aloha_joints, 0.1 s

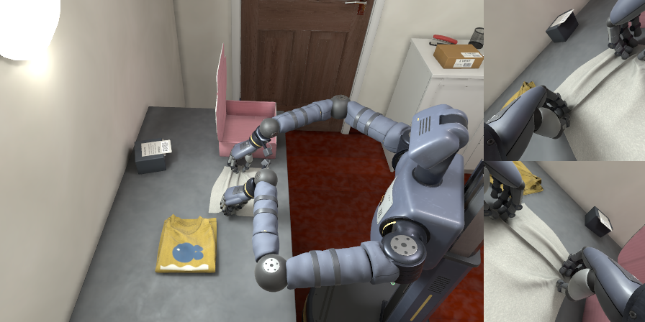R joints 84 33 -86 85 68 -57 29, 647 -98 814, 0 0 -100, 89 46 0, 14, tips 16 35 123, 21 63 124, 4 65 124, -13 63 122, -28 65 109. L joints 81 29 -83 100 47 -87 79, 590 86 813, -1 0 -100, -99 -15 1, 3, tips 16 -44 119, 21 -60 123, 4 -64 123, -13 -64 122, -28 -66 110. Torso joints 534. Base. Camera 255 853 1879, 27 -66 -70, -92 -39 1
[1.407, 0.514, -1.442, 1.753, 0.817, -1.511, 1.370, 0.03, 0.016, -0.044, 0.119, 0.021, -0.060, 0.123, 0.004, -0.064, 0.123, -0.013, -0.064, 0.122, -0.028, -0.066, 0.110, 1.470, 0.584, -1.498, 1.488, 1.193, -0.999, 0.503, 0.14, 0.016, 0.035, 0.123, 0.021, 0.063, 0.124, 0.004, 0.065, 0.124, -0.013, 0.063, 0.122, -0.028, 0.065, 0.109, 0.534, 0.000, 0.000, 0.000]

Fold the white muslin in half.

[1.407, 0.514, -1.442, 1.753, 0.816, -1.511, 1.371, 0.16, 0.015, -0.037, 0.122, 0.021, -0.063, 0.124, 0.004, -0.066, 0.124, -0.013, -0.062, 0.122, -0.028, -0.065, 0.110, 1.469, 0.586, -1.496, 1.490, 1.192, -1.000, 0.503, 0.00, 0.017, 0.048, 0.119, 0.021, 0.056, 0.123, 0.004, 0.061, 0.124, -0.013, 0.061, 0.122, -0.028, 0.063, 0.109, 0.533, 0.000, 0.000, 0.000]
